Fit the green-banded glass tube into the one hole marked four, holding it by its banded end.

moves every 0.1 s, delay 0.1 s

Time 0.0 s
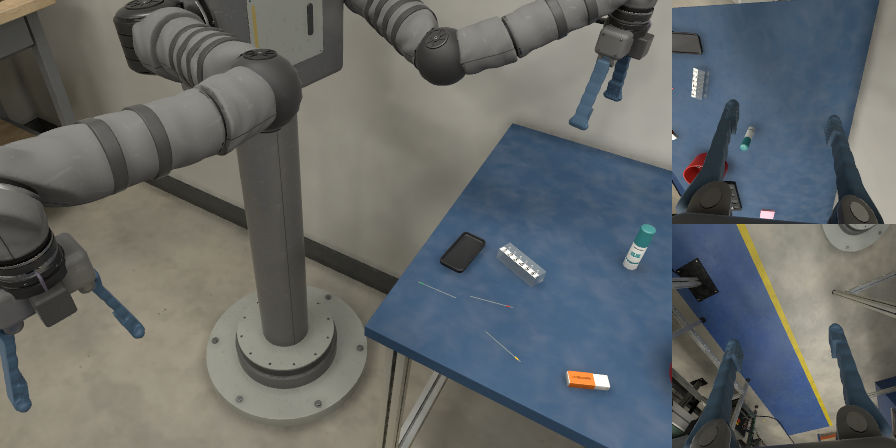C543 R427640346500600500571500570124e479587411 L623640485500600500570500572124e548611485

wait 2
L502498498500500499500
L504494496500501497500
L506489492500502495500
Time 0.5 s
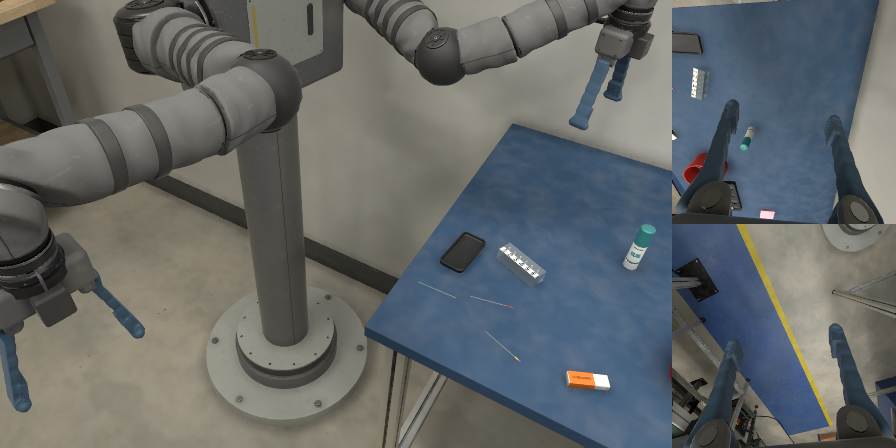C543 R427640346500600500571500570124e479587411 L623639484500600500570500572124e548611485

L508484488499503492500
L510479484499503490500
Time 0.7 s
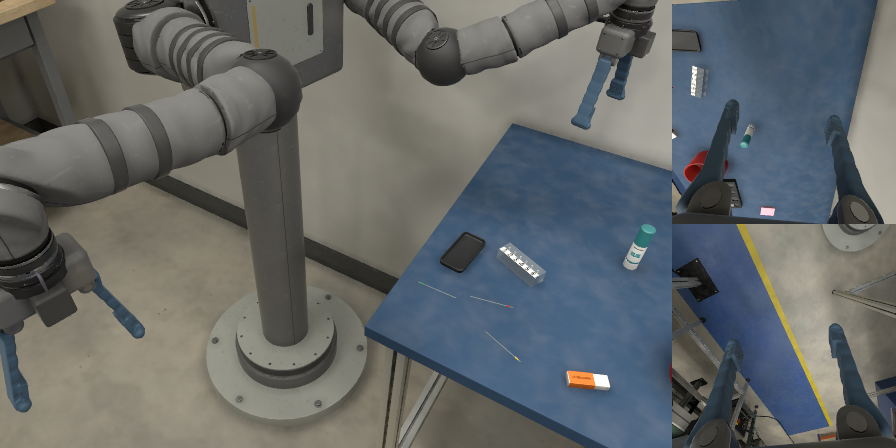C543 R427640346500600500571500570124e479587411 L624638483503600500570498571124e548612485

L512475479499504487500
L512471474499505485500
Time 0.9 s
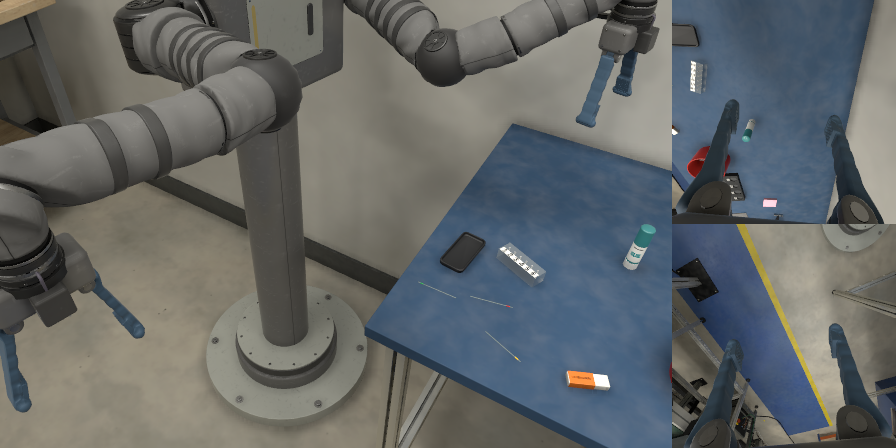C543 R427640346500600500571500570124e479587411 L625635481507600500571495570124e549612485

L510468469500507484500e501506501
L507465463500509483500e500506501
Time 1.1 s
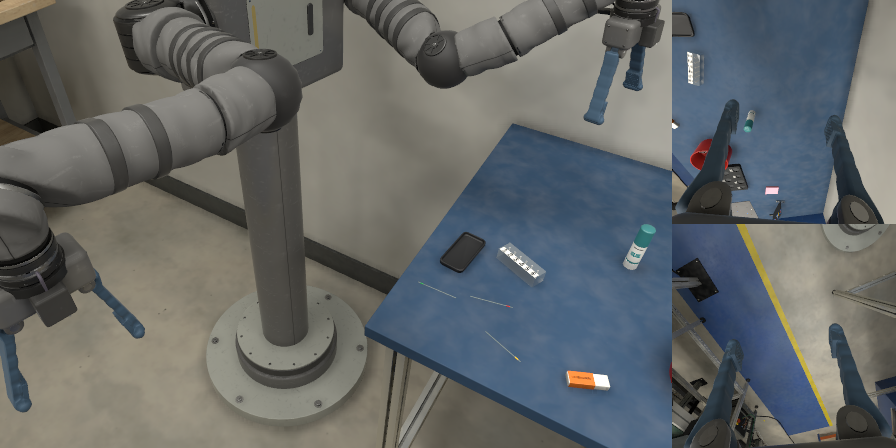C543 R427640346500600500571500570124e479587411 L628630476517599499573488568124e549614486

L502465457500511482500e500507501
L497466451501512481500e500511502
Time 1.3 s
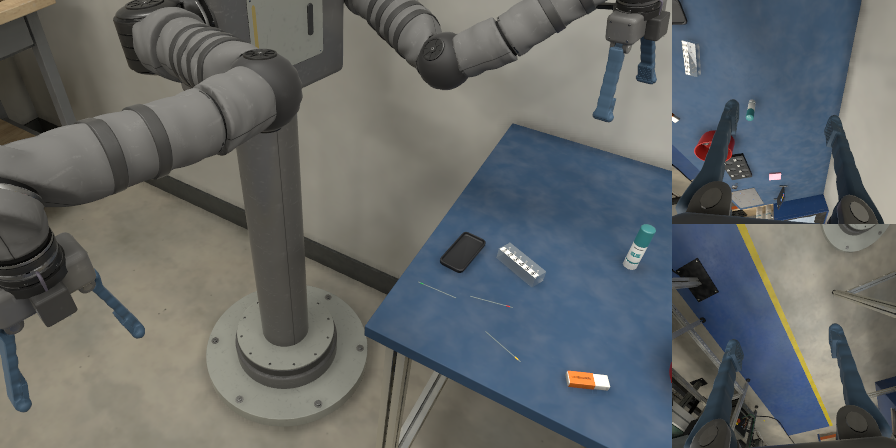C543 R427640346500600500571500570124e479587411 L629624471526597499574481564124e549615486

L491469446501514481500
L484474442502516481500
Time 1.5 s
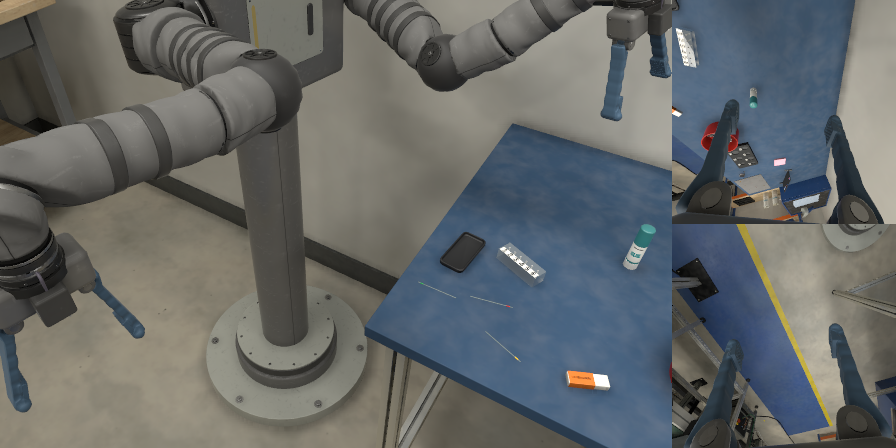C543 R427640346500600500571500570124e479587411 L629618463536593498576472559124e549616486

L477481438503517483500
L470489435503520484500
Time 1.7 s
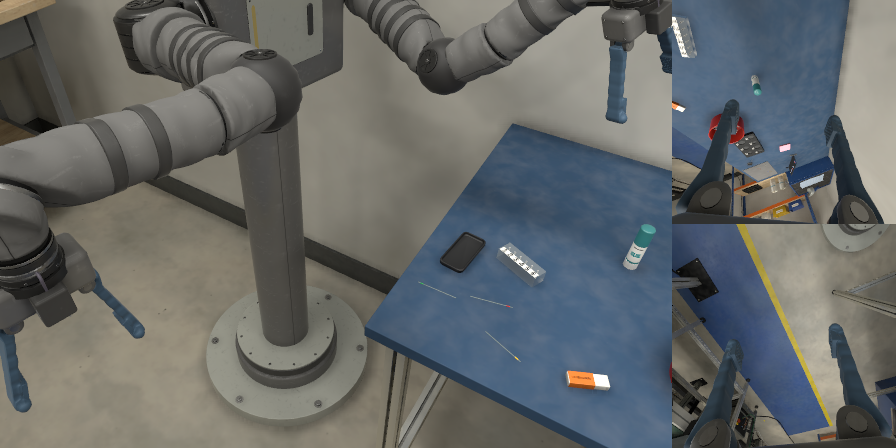C543 R427640346500600500571500570124e479587411 L626614454545589496577464552124e550619486

L464496433502522486500e504518506
L459504434500525488500e508520509
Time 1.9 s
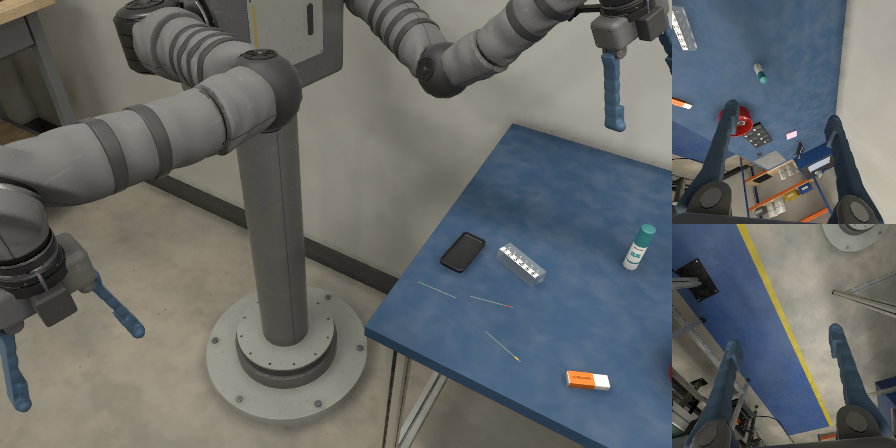C543 R427640346500600500571500570124e479587411 L622612443552585493579455543124e550621487

L453513436500527491500e511521511
L447524440501528494500e511522513
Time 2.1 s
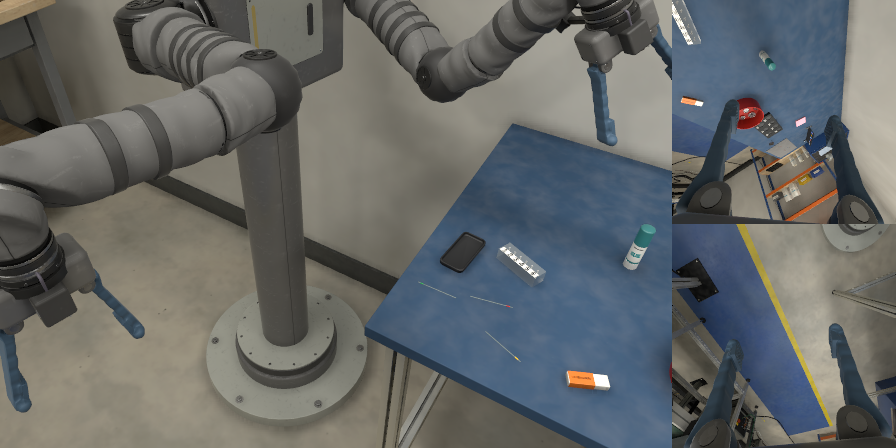C543 R427640346500600500571500570124e479587411 L615612433557581486580450532124e551624489

L441536445504529497500e511522513
L436547452506528500500e511521513
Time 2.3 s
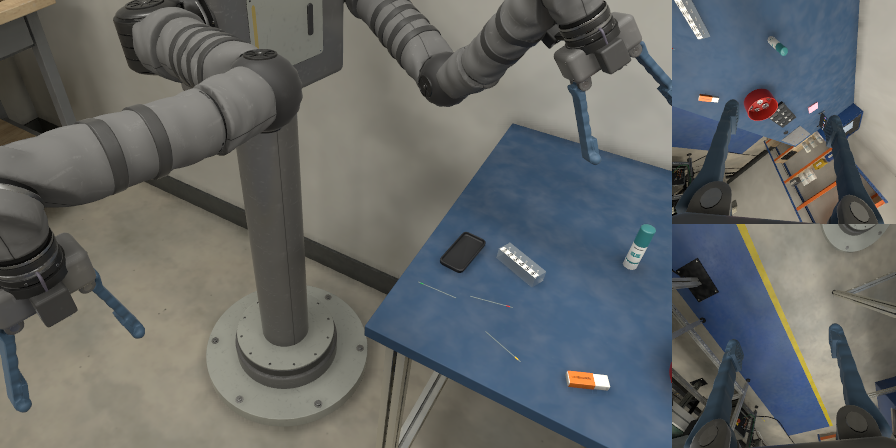C543 R427640346500600500571500570124e479587411 L607616423557579479582446519124e553627490

L433557461508527502500e510521514
L433564471510525504500e509520514
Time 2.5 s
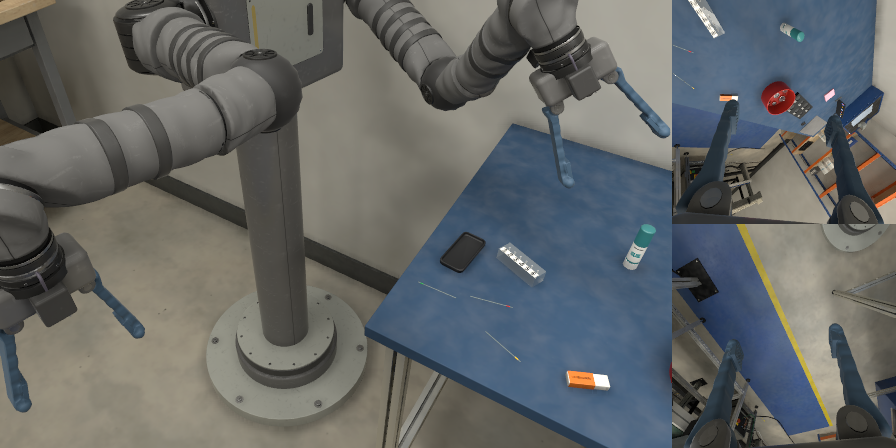C543 R427640346500600500571500570124e479587411 L597623416554580474583445505124e554630492

L434569482512524506500e509520514
L437571491513521507500e508518513
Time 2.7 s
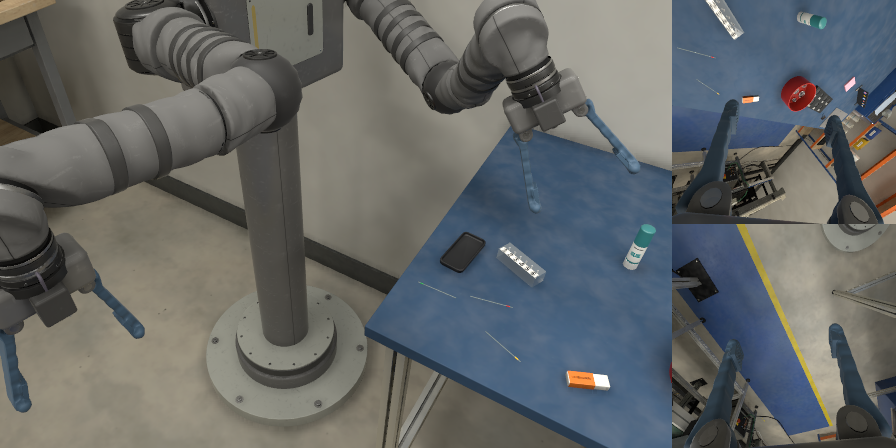C543 R427640346500600500571500570124e479587411 L589631412551581472584445494124e555632494

L441571499513519508500e507517513
L447567506513516509500e506516512
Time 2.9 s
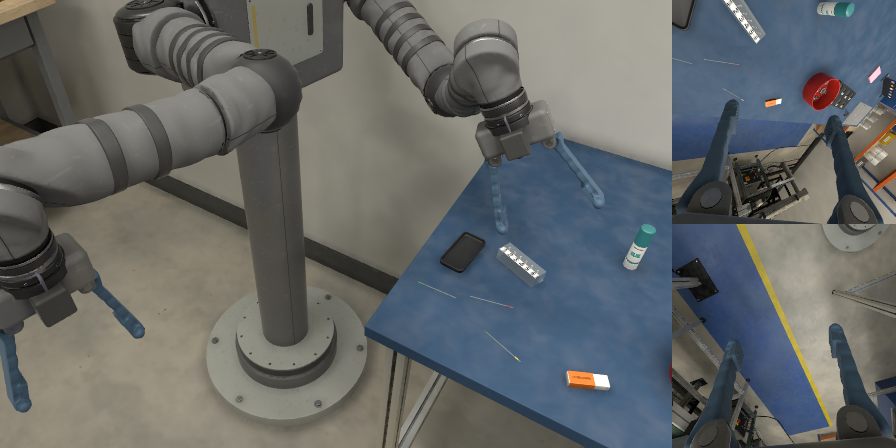C543 R427640346500600500571500570124e479587411 L579642409545585472584449480124e556635495

L453562511513514509500e505514511
L460554514512511508500e505512510
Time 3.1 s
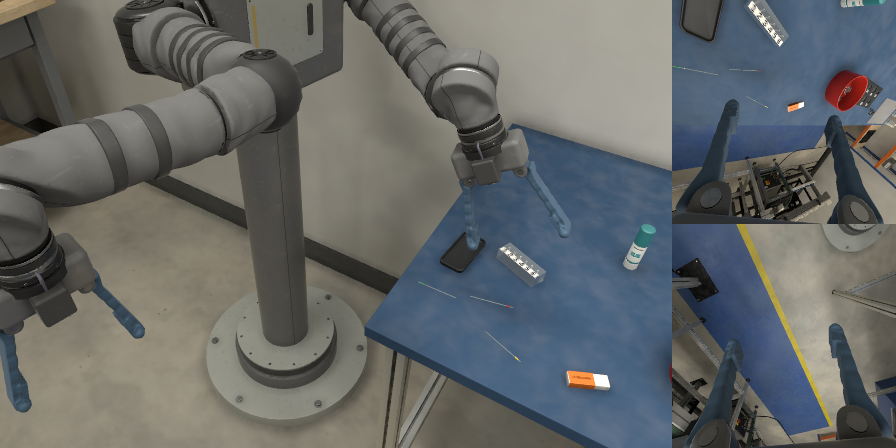C543 R427640346500600500571500570124e479587411 L568655410538589475583455467124e557639498

L467546514510509507500e504510508
L474535513508507505500e503507507
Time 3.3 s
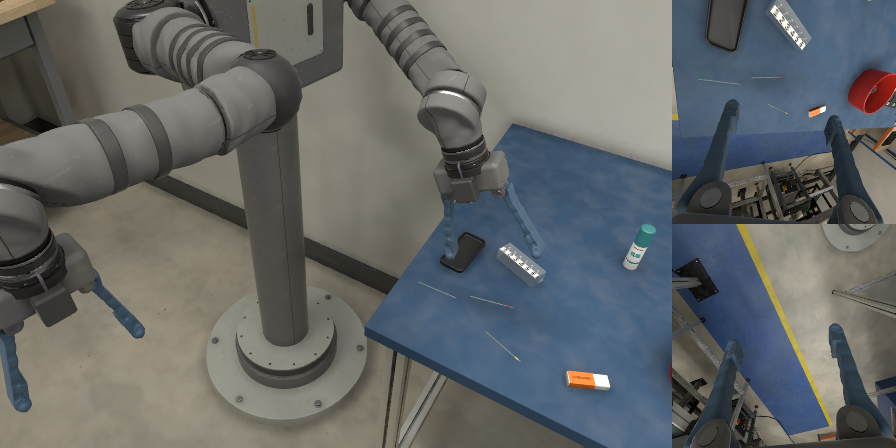C543 R427640346500600500571500570124e479587411 L563662412534591478582459461124e558640499

L482525510506505504500e502505505
L489515507
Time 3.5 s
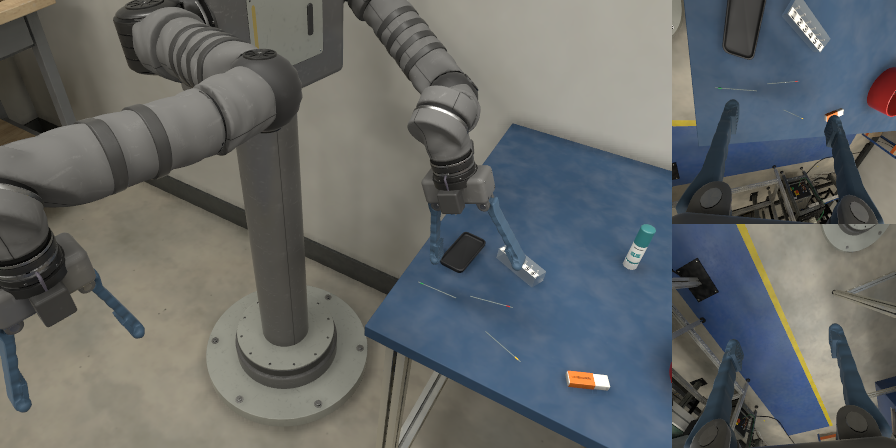C543 R427640346500600500571500570124e479587411 L558670414530594482582465454124e559641501

hold
hold
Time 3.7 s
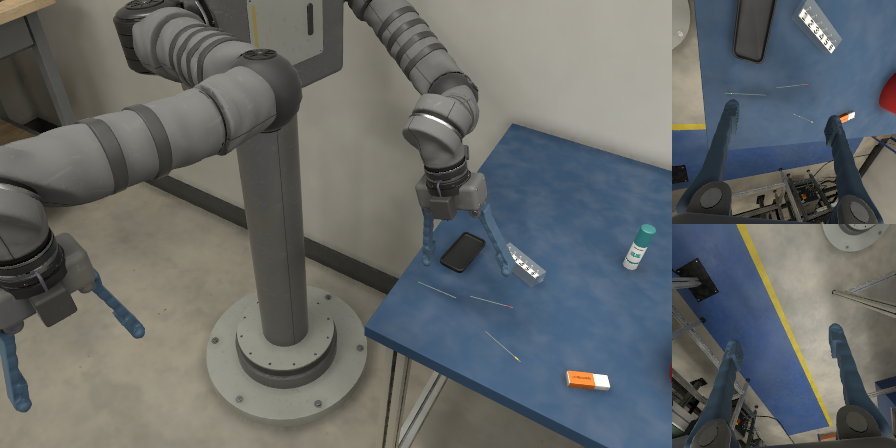C543 R427640346500600500571500570124e479587411 L556672415529594483581466453124e559642501

hold
hold
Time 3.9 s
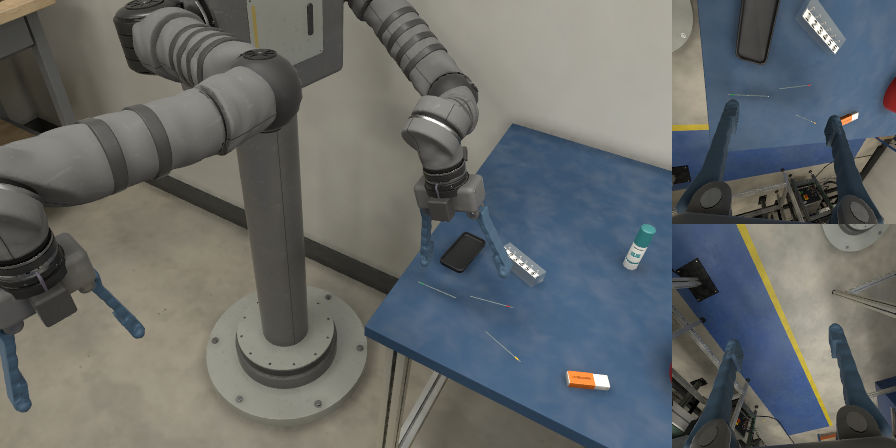C543 R427640346500600500571500570124e479587411 L556672415528594483581467452124e559642501

L500509500500500500460
L500518500500500500460e487518503
L500528500500500500460e480527504
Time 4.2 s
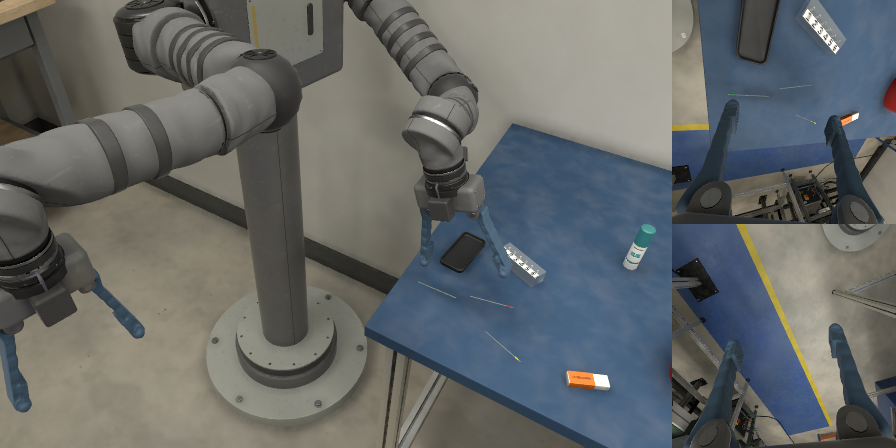C543 R427640346500600500571500570124e479587411 L556674416528594483581467452124e558644501

L500532500e476531505
L500531500500500500460
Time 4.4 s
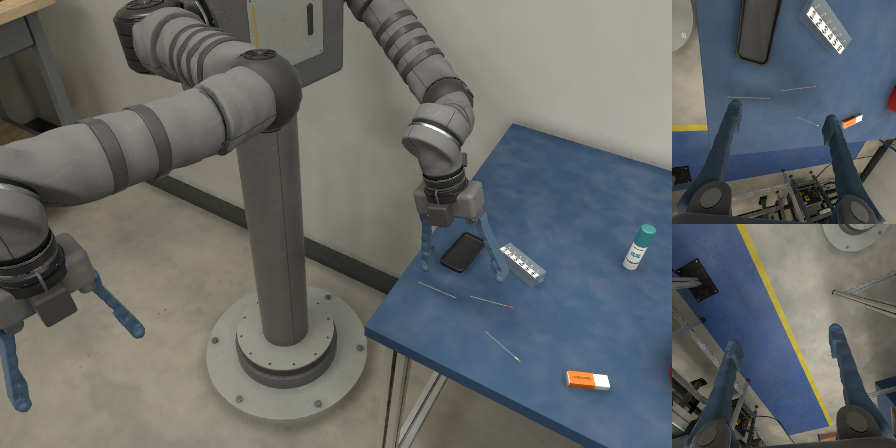C543 R427640346500600500571500570124e479587411 L556677415528595483581467452106e556646502

L500526500500500500460
L500517500500500500460
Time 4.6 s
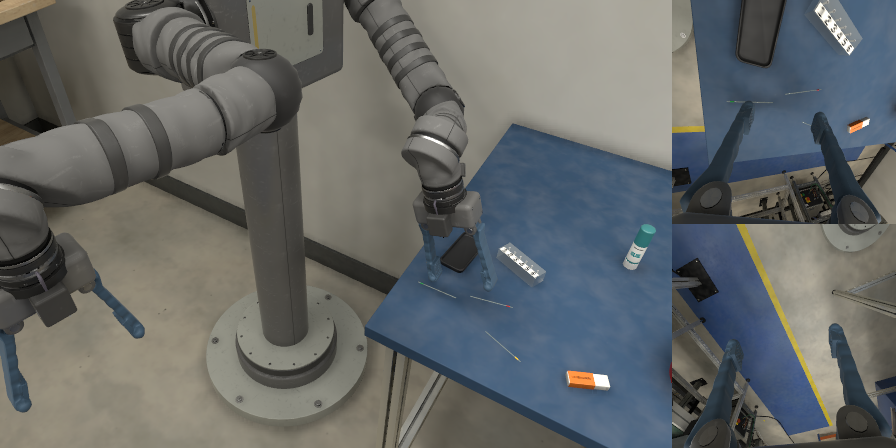C543 R427640346500600500571500570124e479587411 L556682415528595483582468452084e552651503

L500509500500500500460
hold
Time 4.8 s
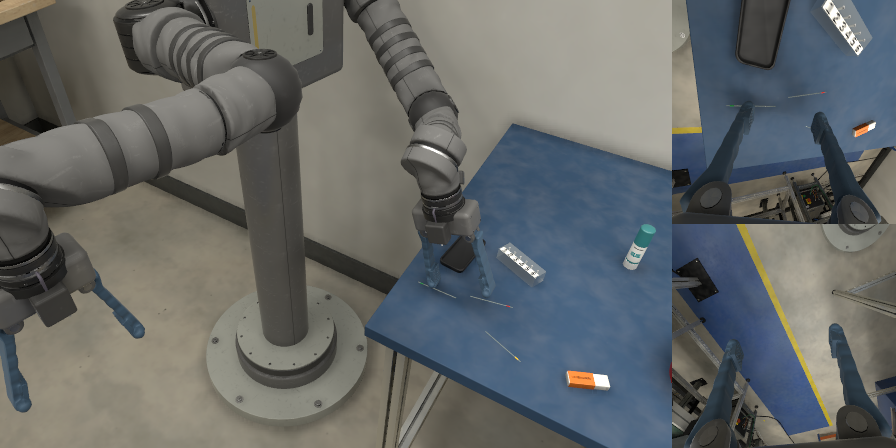C543 R427640346500600500571500570124e479587411 L556685415528595484582468452084e550653503

L500501500500500500460
L500500500500500500460
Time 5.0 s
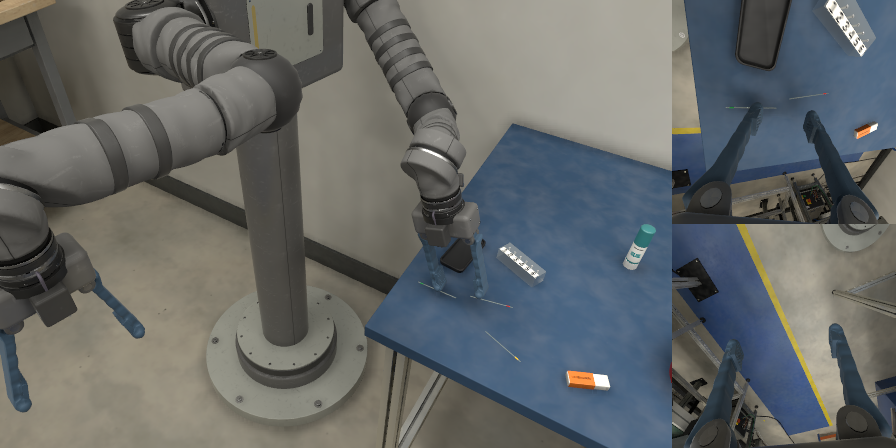C543 R427640346500600500571500570124e479587411 L556686415528595484582468452047e550654503

L500500500500500500467
hold
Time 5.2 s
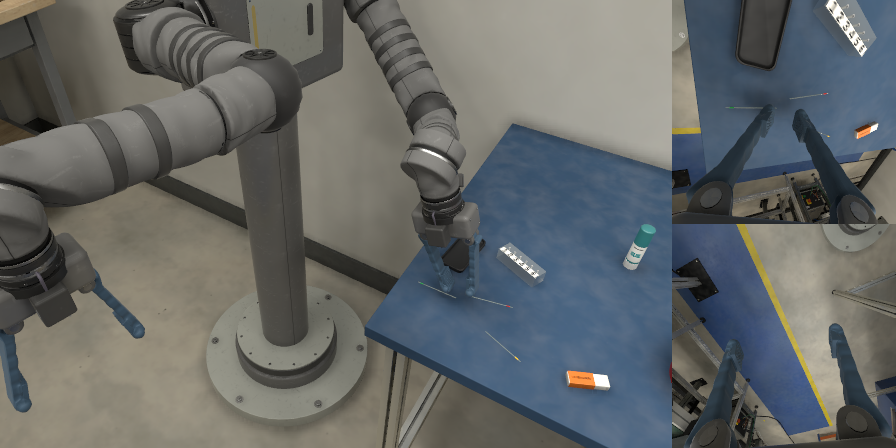C543 R427640346500600500571500570124e479587411 L556686415528595484582468452017e550654503

hold
L500506500
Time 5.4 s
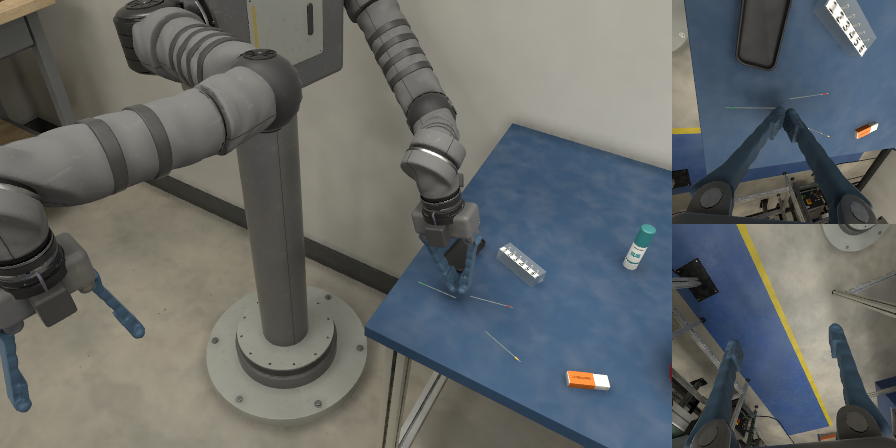C543 R427640346500600500571500570124e479587411 L556686415528595484582468452000e550654503

L500512501
L500516501
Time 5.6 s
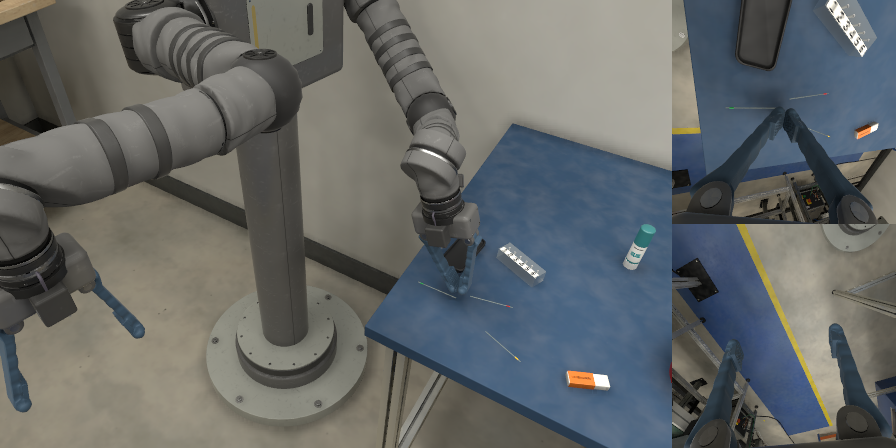C543 R427640346500600500571500570124e479587411 L556687415528595484582468452000e550654503

L500516501
L500513500
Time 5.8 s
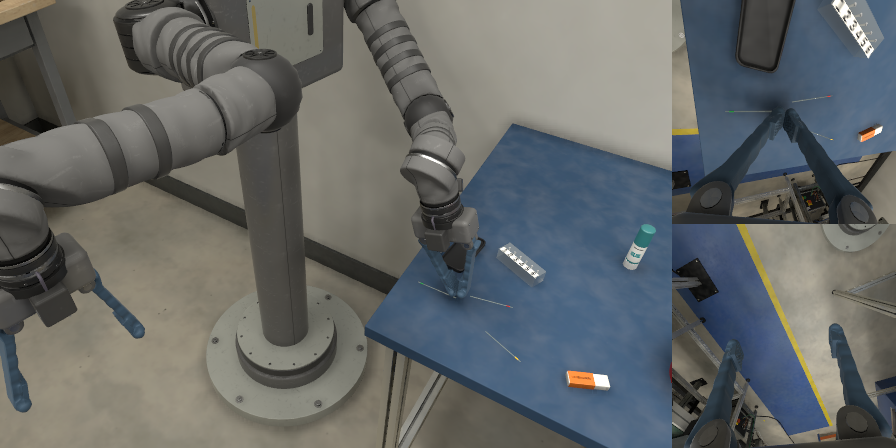C543 R427640346500600500571500570124e479587411 L556690416528595484582468452000e549656504

L499510501
L493506504
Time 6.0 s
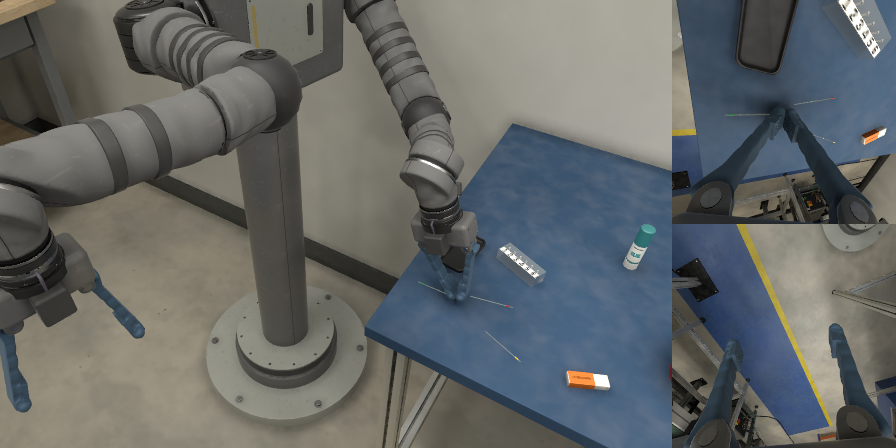C543 R427640346500600500571500570124e479587411 L556692416528595484582468452000e547657505

L486504508
L480502512e502506507
